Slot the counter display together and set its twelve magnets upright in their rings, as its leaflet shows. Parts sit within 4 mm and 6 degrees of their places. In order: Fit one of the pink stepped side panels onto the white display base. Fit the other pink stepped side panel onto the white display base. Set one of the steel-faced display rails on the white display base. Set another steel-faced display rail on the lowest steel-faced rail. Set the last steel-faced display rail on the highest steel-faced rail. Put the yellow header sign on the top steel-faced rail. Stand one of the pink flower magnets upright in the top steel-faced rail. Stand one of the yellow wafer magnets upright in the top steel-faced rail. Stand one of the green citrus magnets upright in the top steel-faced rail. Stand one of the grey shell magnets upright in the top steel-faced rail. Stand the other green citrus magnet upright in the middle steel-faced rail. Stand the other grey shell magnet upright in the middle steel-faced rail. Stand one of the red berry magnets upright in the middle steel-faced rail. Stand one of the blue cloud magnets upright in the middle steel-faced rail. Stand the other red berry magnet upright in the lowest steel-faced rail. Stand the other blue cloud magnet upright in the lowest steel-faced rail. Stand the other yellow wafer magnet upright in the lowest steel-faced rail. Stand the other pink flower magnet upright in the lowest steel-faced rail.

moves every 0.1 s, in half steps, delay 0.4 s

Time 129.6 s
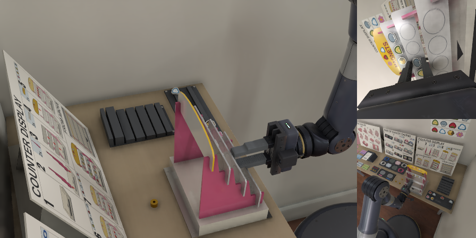C540 R530672416405505470505600502026e585585433

hold
R503498503
R506498503
R510498505
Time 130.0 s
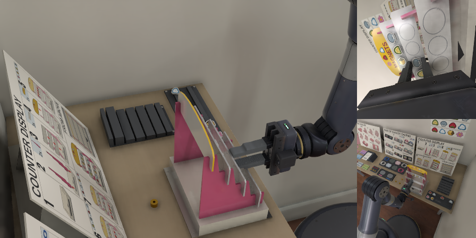C540 R530672416405505470505600502026e585585433

R513498505
R510498505
hold
hold
R501500501
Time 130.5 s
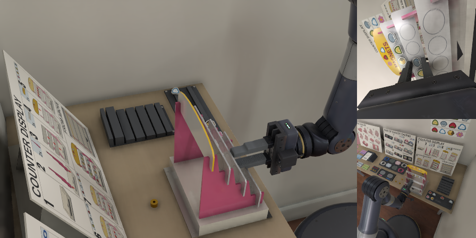C540 R531672416405505470505600502026e585585433

R504500502
R521496508503500494500
R536494516506500489500
R540492526512502481500
R537494534518504472500
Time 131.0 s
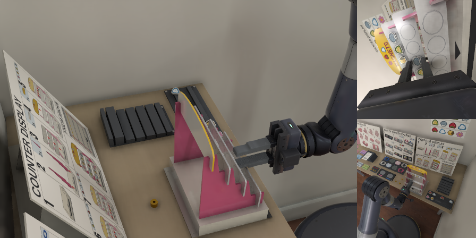C540 R532672417405505470505600502026e584585433

R532494544520506468500
R525496553518508467500
R517498563518510467500
R511502571518512467500
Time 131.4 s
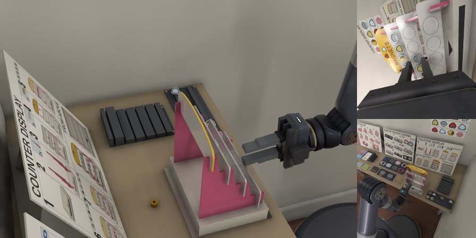C540 R538671420406515471513599507026e589579436

R502504579517514468500
R495506583516516467506
R488510587514516465500
R481512588513516467500
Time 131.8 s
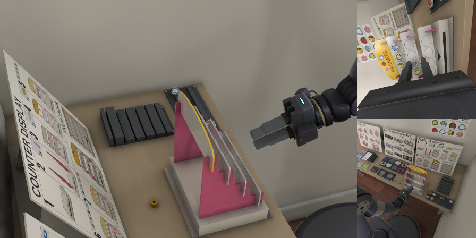C540 R543671430411540480537591520026e604563444

R474514589510514466500
R467516588507514464500
R462520589506512462500
R458522585505510461500
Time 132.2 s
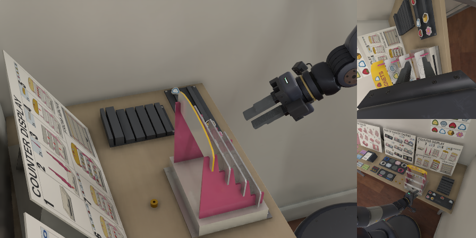C540 R543672448422563495560576524032e616556453

R454524580502506460500
R450526573500504462500
R448528561497500462500
R445528550497498462500
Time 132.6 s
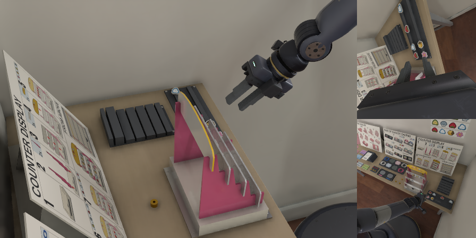C540 R536676466441581506580557522032e614557459

R443528536496494463500
R442530523494490464500
R449528509496490469500
R458526498497490476500
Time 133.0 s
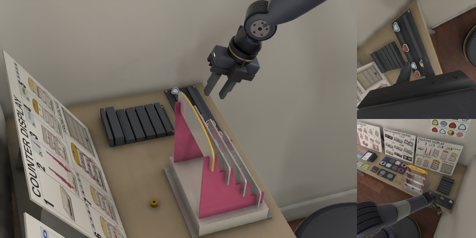C540 R526681480464593507592534519032e601566466

R473524495498492486500
R487524495499496493500
R496516498
hold
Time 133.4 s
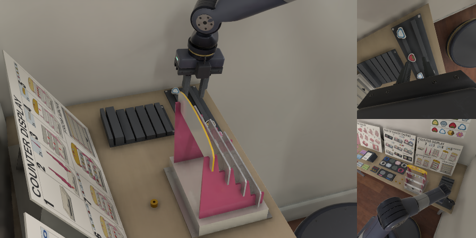C540 R512688488493600502597506524032e584583471

hold
hold
R503510500500496500500
R503520500500492500500
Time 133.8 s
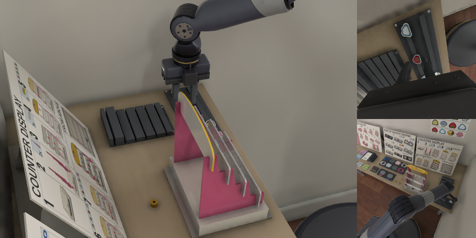C540 R508693487501600501596499528032e579592471

R503522500
R503516500
R503508500
hold
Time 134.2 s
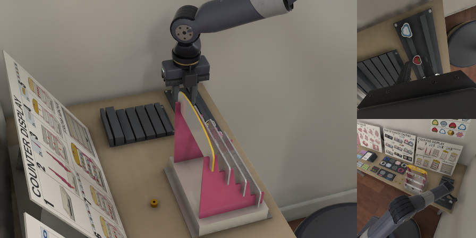C540 R508695487501600501595499530032e578592471

R501498501500498500486
hold
R501498499
hold
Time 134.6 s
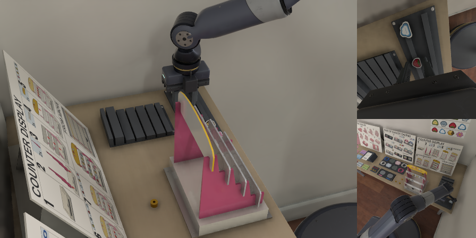C540 R508698487501600501595499531032e577594472

hold
hold
R507478502500502503500
R514456503501504507500
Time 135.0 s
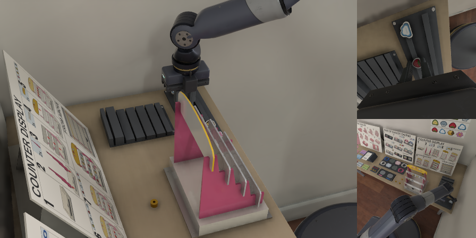C540 R508698487501600501595499532023e577594472

R528450504504506516500
R542456502507510526500
R553460492507510531500
R555462483507506534500
R554464473506504536500
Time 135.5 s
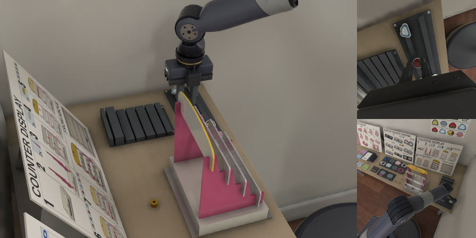C540 R510692487497600501595503530022e580589471

R553466463503502536500
R550470454503500536500
R546472447503498536500
R542474440498496537500
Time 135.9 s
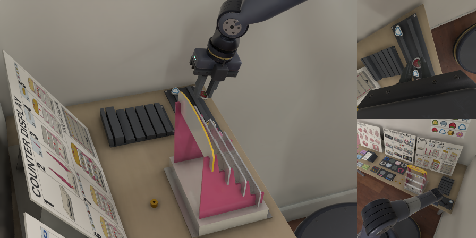C540 R521684485473596507594524525022e594572468

R541476435497494535500
R535478435496492534500
R531480428493490534500
R526484425490488534500
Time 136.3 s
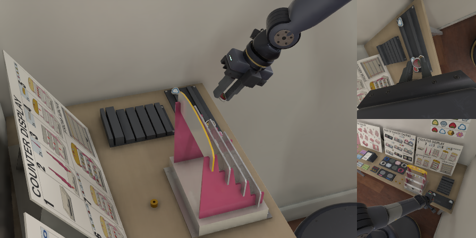C540 R530678476452587509586545526022e608560462

R522484426487486533500
R514486427486486532500
R510490428483486532500
R506492432482488530500
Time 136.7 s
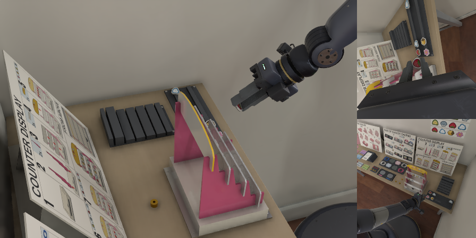C540 R539673460428570502567568529022e616556457

R498494436482488530500
R490496444480488529500
R484498450479490530500
R479500457479492530500
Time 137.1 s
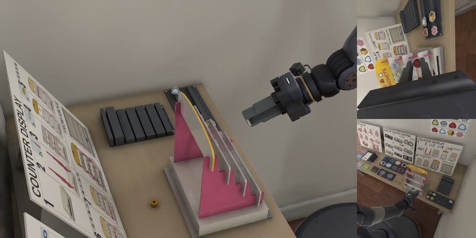C540 R542671444414550488546585526022e611558453

R475502464479494530500
R473504473482494528500
R471504480485496522500
R472504487491498514500
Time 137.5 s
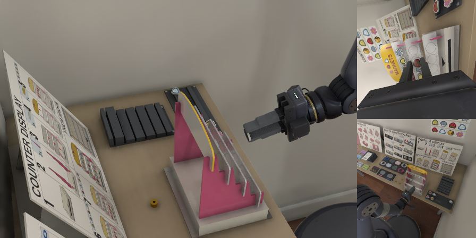C540 R539670432407528475525596515022e598568447

R475502490495500507500
R485500495
hold
hold
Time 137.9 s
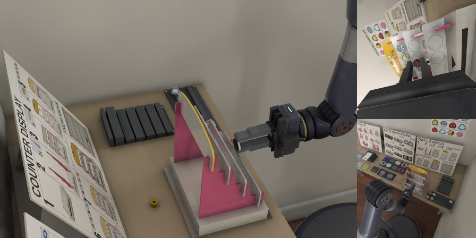C540 R533671426405508470507600503022e585582443

hold
R499500501
R493502501
R493502501
R494502500500500500510
R497500500500500500504
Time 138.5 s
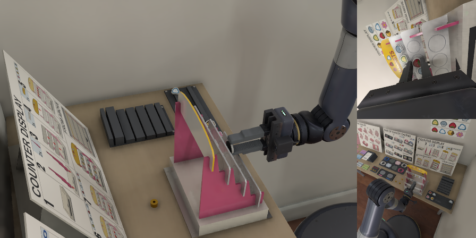C540 R530671425405506470505600502022e583584442

hold
hold
R499500501
R497500500
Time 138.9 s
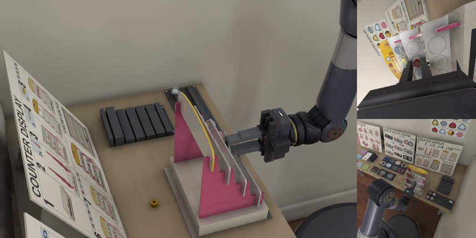C540 R528672425405505470505600502026e582585442

R497500500
R497498500
R497498500
hold
